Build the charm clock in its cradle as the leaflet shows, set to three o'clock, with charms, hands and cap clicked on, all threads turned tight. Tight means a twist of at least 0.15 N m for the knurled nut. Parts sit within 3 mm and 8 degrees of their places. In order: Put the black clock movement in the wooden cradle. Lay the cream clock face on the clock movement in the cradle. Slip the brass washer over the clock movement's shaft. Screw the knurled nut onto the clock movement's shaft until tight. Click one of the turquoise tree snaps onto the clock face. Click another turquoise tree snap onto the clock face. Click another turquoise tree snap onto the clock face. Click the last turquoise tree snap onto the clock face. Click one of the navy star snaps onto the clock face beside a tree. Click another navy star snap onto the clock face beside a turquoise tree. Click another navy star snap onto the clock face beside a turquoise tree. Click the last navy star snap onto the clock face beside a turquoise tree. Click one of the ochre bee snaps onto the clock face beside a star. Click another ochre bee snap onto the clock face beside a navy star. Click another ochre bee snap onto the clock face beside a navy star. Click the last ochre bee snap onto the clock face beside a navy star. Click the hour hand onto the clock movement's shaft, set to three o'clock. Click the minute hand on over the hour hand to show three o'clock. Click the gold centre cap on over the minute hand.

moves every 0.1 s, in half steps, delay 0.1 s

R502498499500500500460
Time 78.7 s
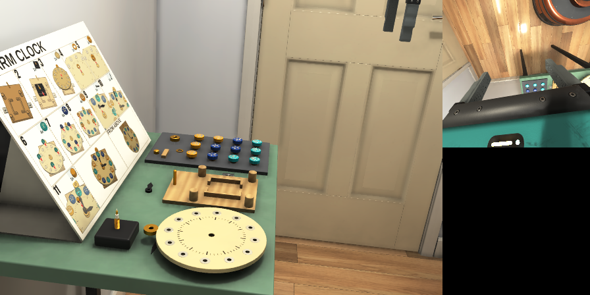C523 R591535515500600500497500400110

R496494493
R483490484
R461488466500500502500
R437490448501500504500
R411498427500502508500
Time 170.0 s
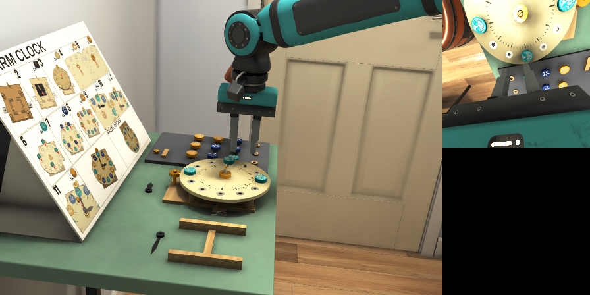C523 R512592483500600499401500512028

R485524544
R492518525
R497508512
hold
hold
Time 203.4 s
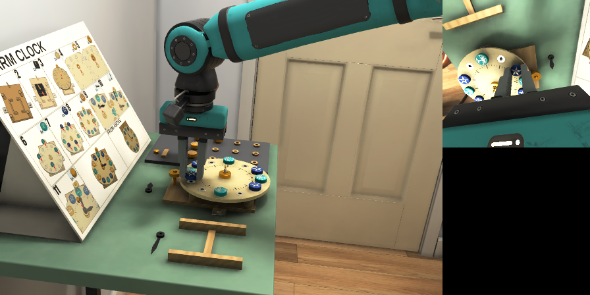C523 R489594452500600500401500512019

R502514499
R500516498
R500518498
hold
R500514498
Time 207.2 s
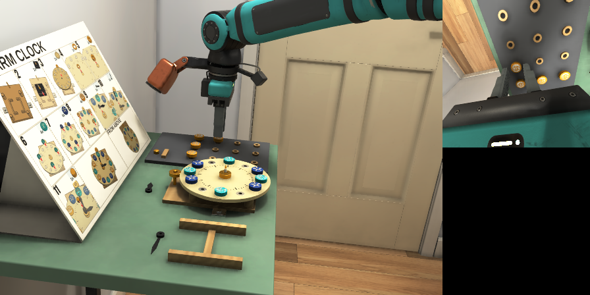C523 R501597517500600500488500401028

R502498499
R500502498
R500510498
R500516498
R500518498
hold
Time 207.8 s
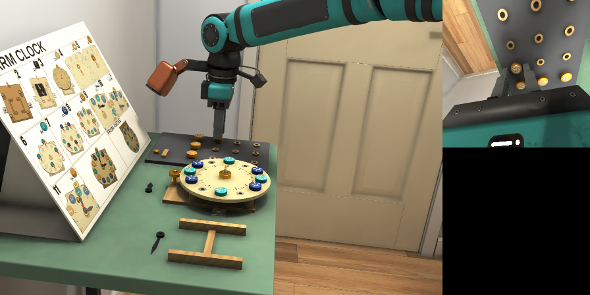C523 R501599517500600500488500401028

hold
hold
hold
R502498499500500500472
hold
hold
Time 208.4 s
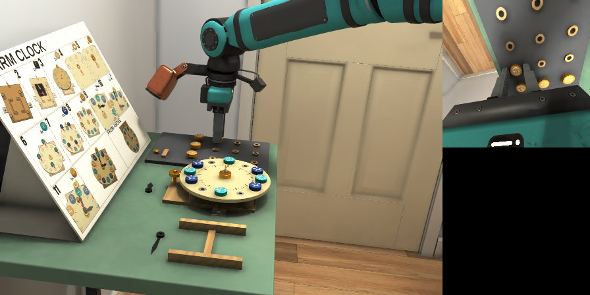C523 R501601517500600500488500401020

hold
R500488498
R500472498
R499458479
R499456446
R496464404
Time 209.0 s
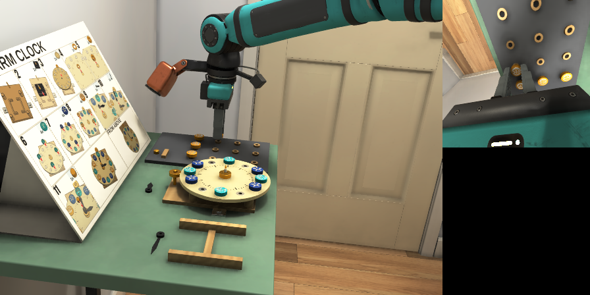C523 R501597515500600500488500401019

R494470373
R491476360
R491482360
R493490375
R495496394
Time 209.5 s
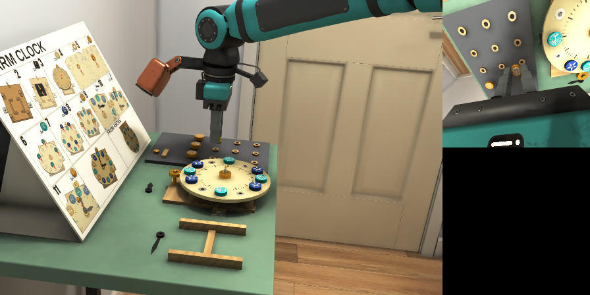C523 R499592489500600501488501401019

R498500417
R497502437
R498504458
hold
hold
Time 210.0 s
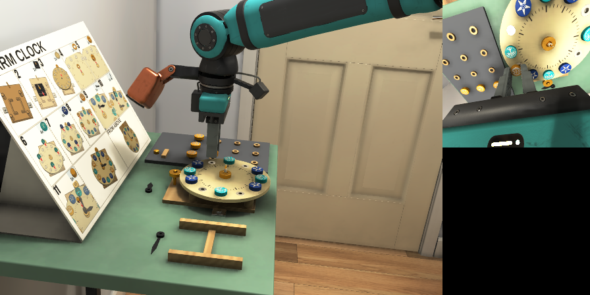C523 R498592474500600500488500401019

hold
hold
R502500499
R502504499500502500500
R502508499
R500510498
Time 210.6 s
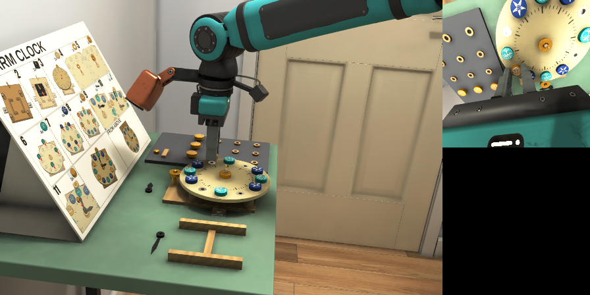C523 R498593474500600500488500401019

R500512498
R501516496
R502514499
R502516499
R502516499
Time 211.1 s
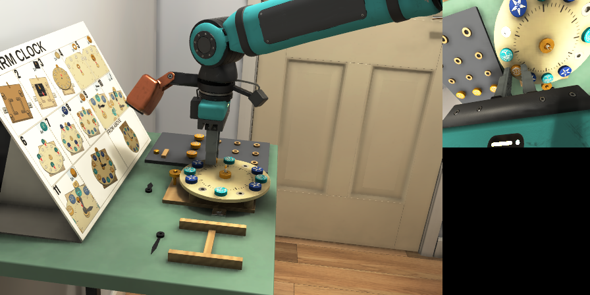C523 R498595474500600500487500401019

hold
R502506499
R502500499
R502498499
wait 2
R502498499500500500510
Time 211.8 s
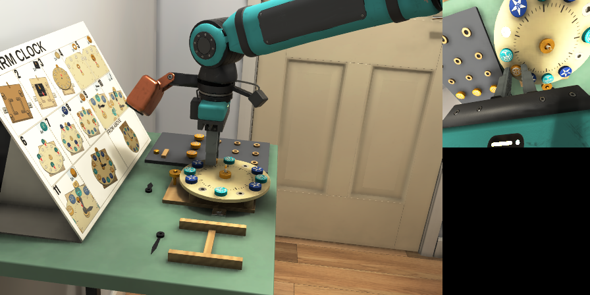C523 R498595474500600500487500401020

R502498499500500500508
hold
hold
R501494496
R501482496
R500470502
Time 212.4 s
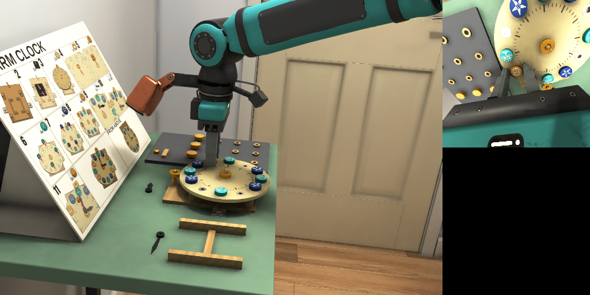C523 R498595474500600500487500401028

R489466522
R477476546
R464496565500498500500
R459514574
R463524569
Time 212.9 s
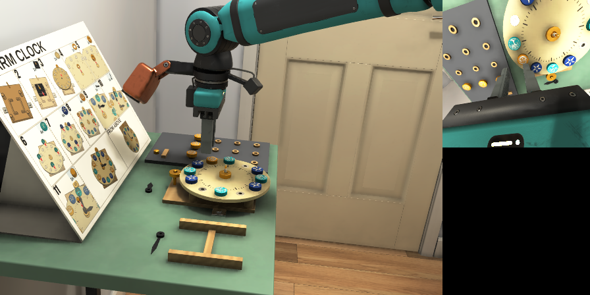C523 R494591481500600500488500401028

R467526560
R475522543
R482516531
hold
R499502506
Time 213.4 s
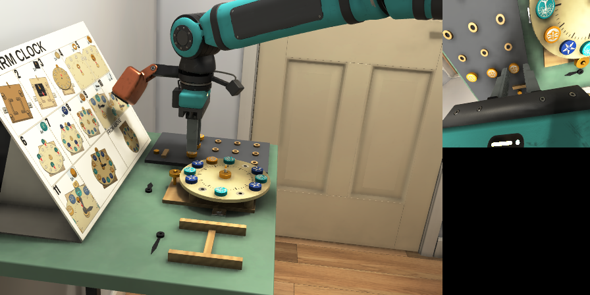C523 R487597493500600500488500401028

hold
hold
R502504500
R500510500
R500516500
R500518498
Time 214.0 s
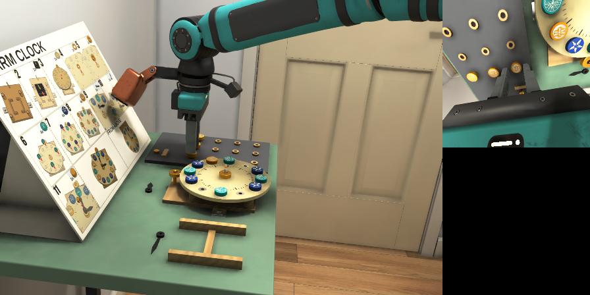C523 R487598493500600500488500401028

hold
hold
R502498499
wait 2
R502498499500500500472
hold
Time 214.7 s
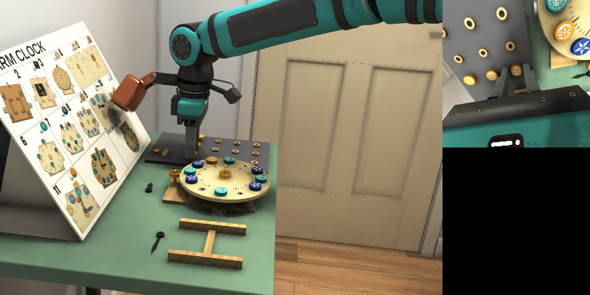C523 R487601493500600500488500401028

hold
hold
R500488498
R500474498
R513458491
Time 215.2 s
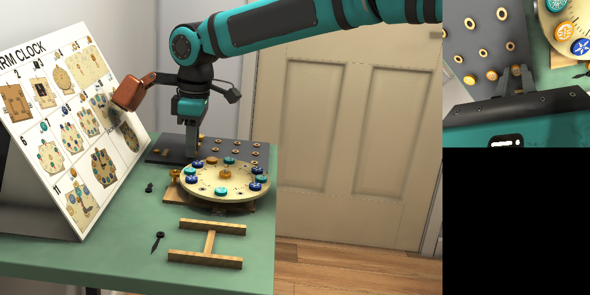C523 R487599493500600500488500401019

R531448475
R558448454
R582454435
R594466428
R594480426
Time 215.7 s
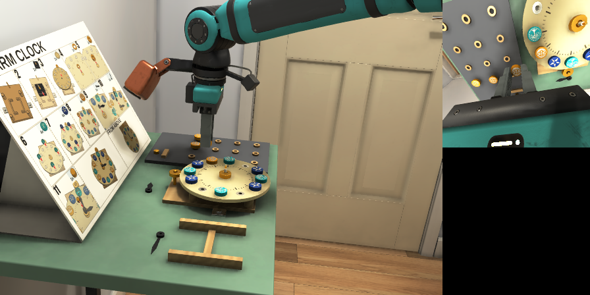C523 R499590484500600500488500401019

R584492434
R571504443
R556510458
R541514469
R526512479
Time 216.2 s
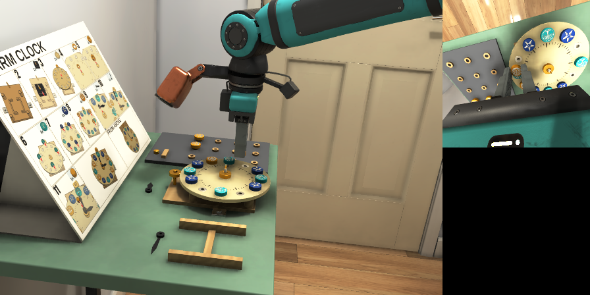C523 R513591473500600500488500401019

hold
hold
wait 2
R502502499
R500506498
R500510498
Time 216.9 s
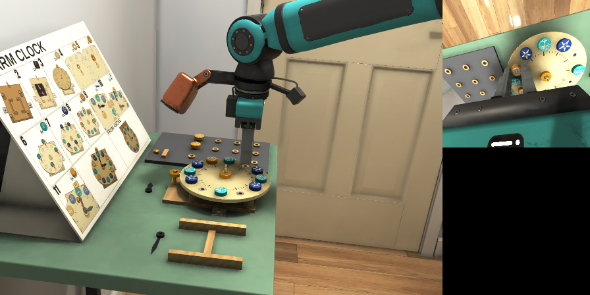C523 R515593472500600500488500401019

R500510498
R502512499
R502514499
R502514499
R500516498
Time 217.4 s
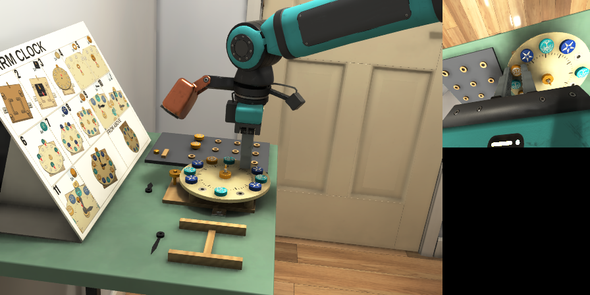C523 R515595472500600500488500401019

hold
hold
R502506499
R502498499
R502496499
hold
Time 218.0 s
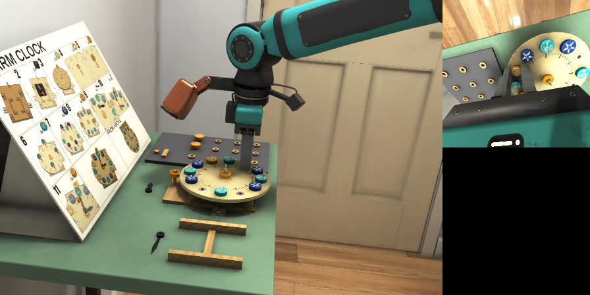C523 R515595472500600499488499401019

hold
R502496499502500500510
R500496498502500500509
hold
hold
R502494499
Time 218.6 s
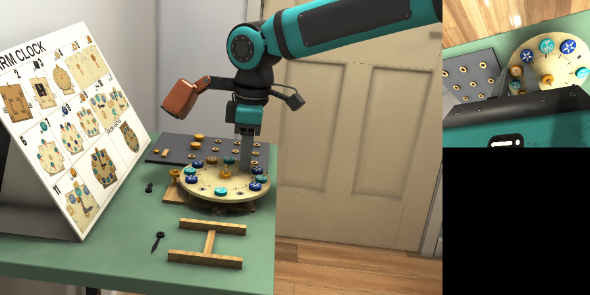C523 R514595472500600500488500401028

R502480499
R499466504
R479464528
R457476558
R431496588
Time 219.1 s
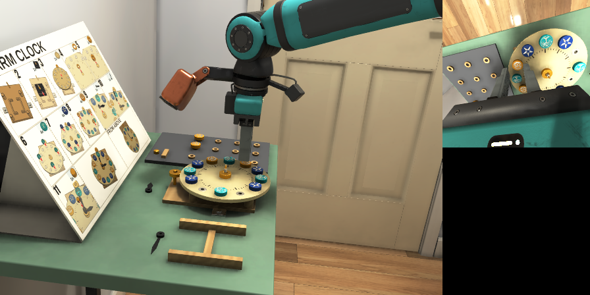C523 R512590476500600500488500401028

R419510606
R416518607
R422522600
R436522587
R446520571
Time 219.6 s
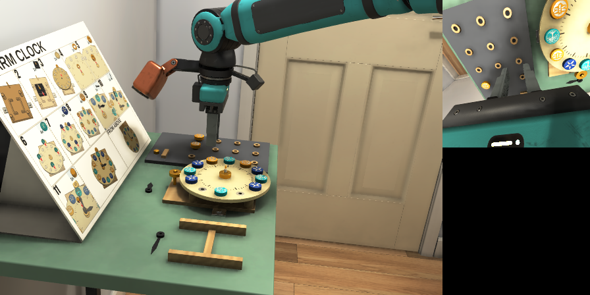C523 R495594497500600500488500401028

R461516552
R471510536
R485506521
hold
hold
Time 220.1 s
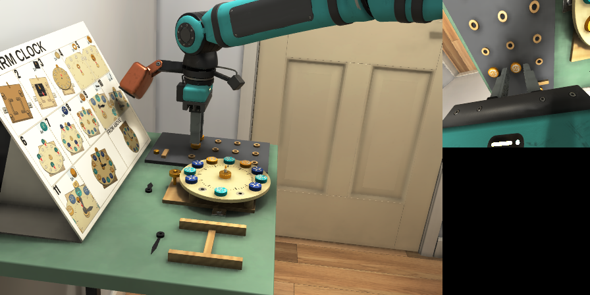C523 R489597506500600500488500401028

hold
R500502498
R500508498
R500514498
R502516499
hold
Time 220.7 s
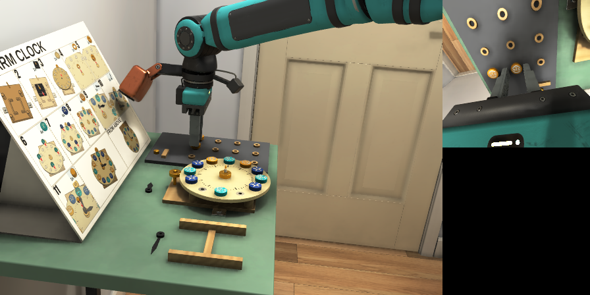C523 R488600506500600500488500401028

R502504499
hold
hold
R500498498500500500471
hold
hold
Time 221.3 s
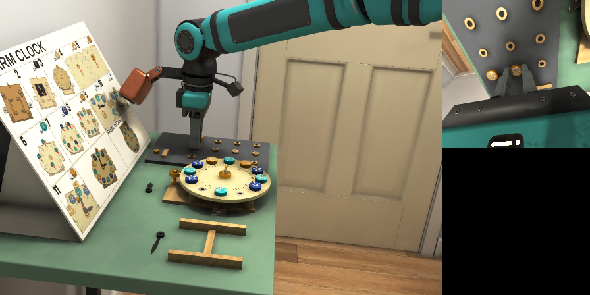C523 R488601506500600500488500401020

hold
R502488499
R503470497
R509452482
R518440453
R530438417
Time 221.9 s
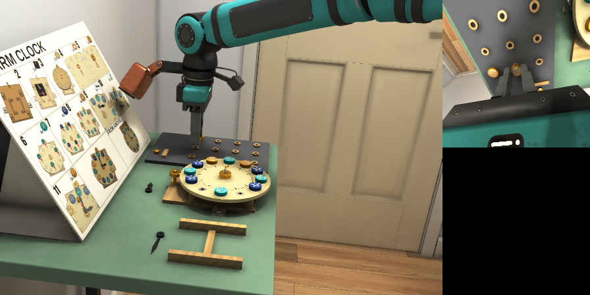C523 R489595503500600500488500401019

R542442385
R551450364
R554460355
R555472351
R555482349
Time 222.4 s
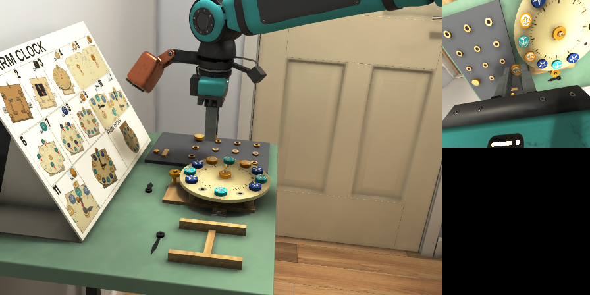C523 R499585476500600501488501401019

R554494353
R552506362
R543518381
R536526402
R526532428
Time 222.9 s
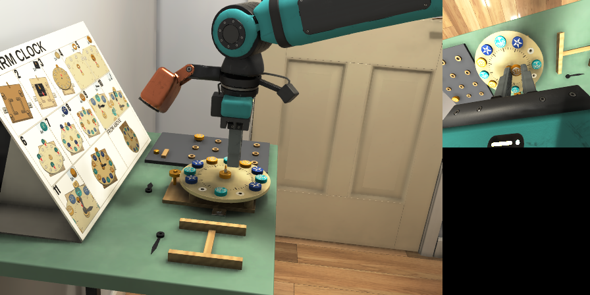C523 R509587449500600501488501401019

R517534455
R510526478
R504516491
hold
hold
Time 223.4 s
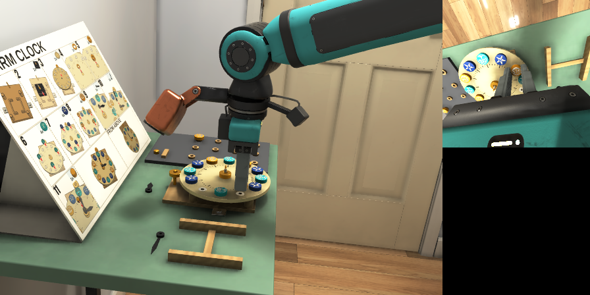C523 R511592443500600500488500401019

hold
R502502500500502500500
R502506500
R502510500
R502510500
R502512499
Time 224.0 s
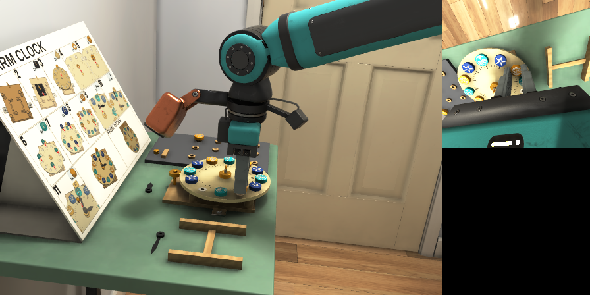C523 R511594443500600500487500401019

R502514499
R500516498
R500516498
R500516498
hold
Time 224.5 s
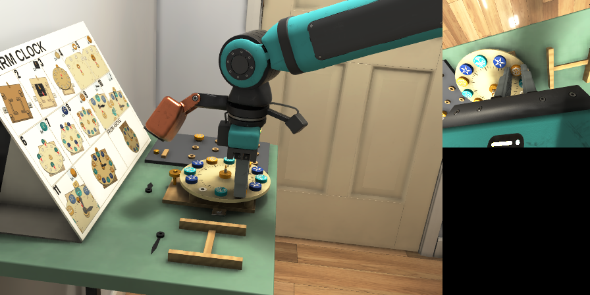C523 R511595443500600500487500401019

R502506499
R502498499
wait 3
R502498499500500500510
R502498499500500500509
hold
hold
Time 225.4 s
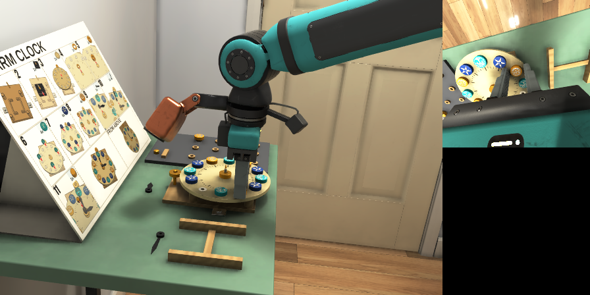C523 R511595443500600500487500401028

R500488498
R500472498
R496456516
R490448543500502502500
R478454581500506500500
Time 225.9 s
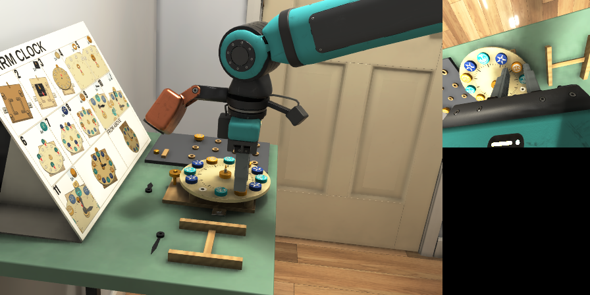C523 R510590445500600500487500401028

R469464612500510500500
R464476633500514500500
R461488643500514500500
R460496647502516500500
R460506647502516500500
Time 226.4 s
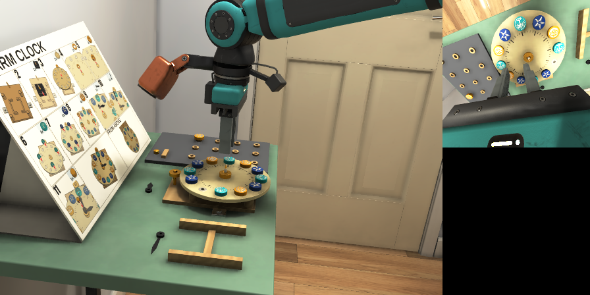C523 R503585472500600499478499402028

R460514647502516500500
R461520645502514500500
R463526637502514500500
R465530625502512500500
R470534606502510500500
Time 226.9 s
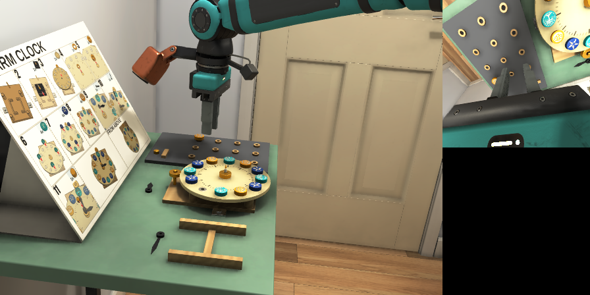C523 R494590503500600499467499405028

R476534589502508500500
R482530566502506500500
R488526549
R493518529502502500500
hold
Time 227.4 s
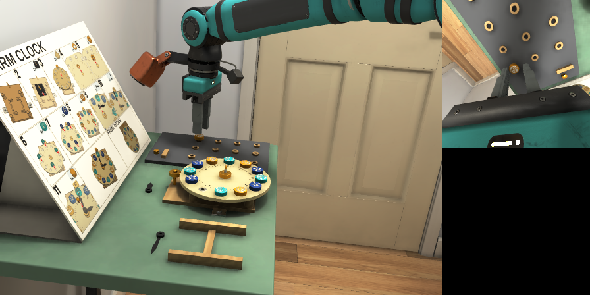C523 R490597517500600500463500407028

hold
hold
R500502498
R500510498
R500516498
R502518499
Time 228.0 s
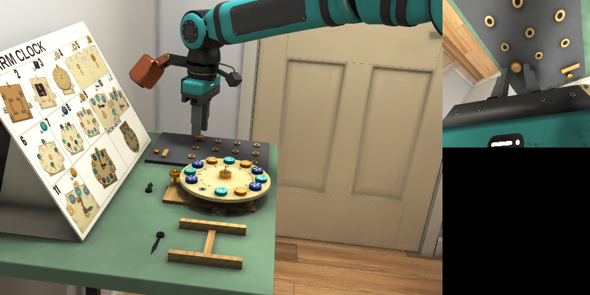C523 R490598518500600500463500407028

hold
R502504499
hold
hold
R500498498500500500472
hold
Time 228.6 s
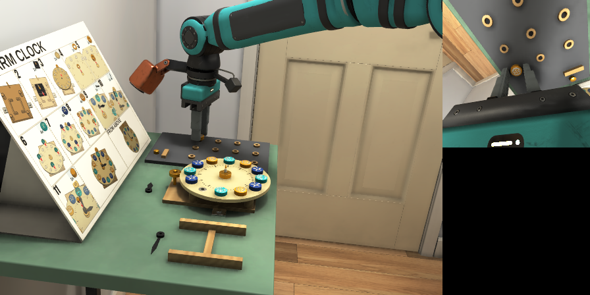C523 R490601518500600500463500407028

hold
hold
R502488499
R502470499
R503456478
R504452441
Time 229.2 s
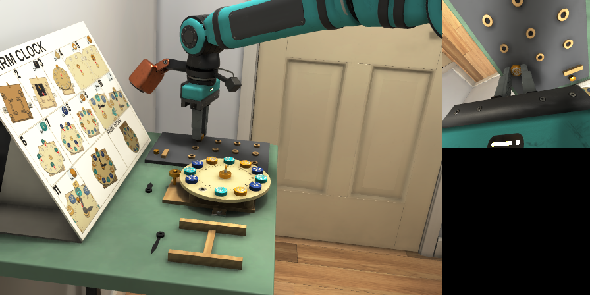C523 R490598518500600500463500407019

R509456397
R510462365
R513470347
R512476340
R511482338
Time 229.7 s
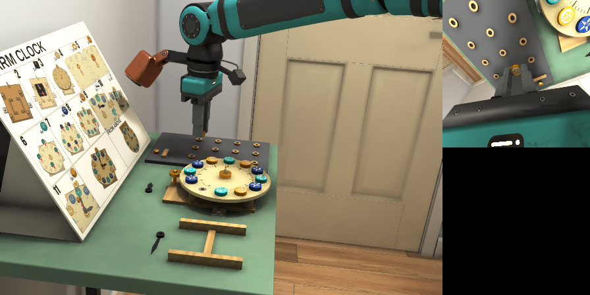C523 R491591494500600501463501407019

R511488336
R512494340
R512498351
R511504369498502500500
R509508387
